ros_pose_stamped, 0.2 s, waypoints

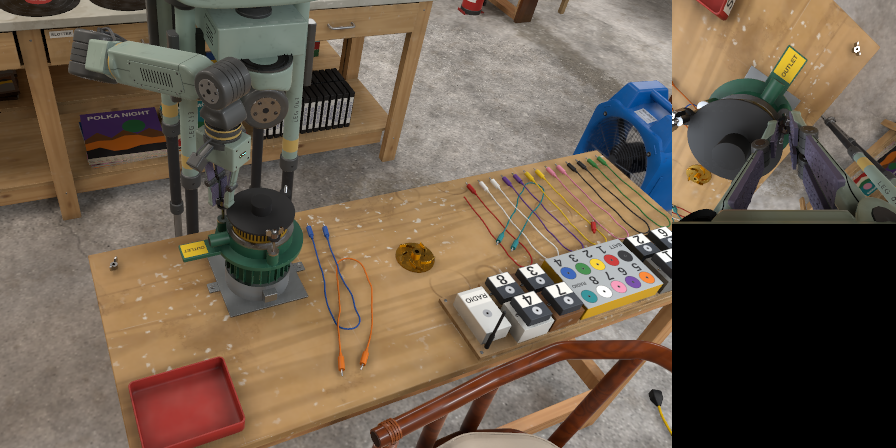R 516 -176 219, -1 0 -100, -82 -57 0, 13. Base. Camera 1357 -430 998, -62 38 -69, 41 90 13
pose: {position: {x: 0.5164, y: -0.1759, z: 0.2190}, orientation: {x: -0.887, y: 0.462, z: 0.004, w: 0.000}}
gripper: {position: 0.0129}
base: {forward: 0.0000, left: 0.0000, turn_left: 0.000}

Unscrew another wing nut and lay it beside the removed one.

pose: {position: {x: 0.5168, y: -0.1763, z: 0.2190}, orientation: {x: -0.966, y: 0.258, z: 0.002, w: -0.001}}
gripper: {position: 0.0382}
base: {forward: 0.0002, left: 0.0000, turn_left: 0.000}
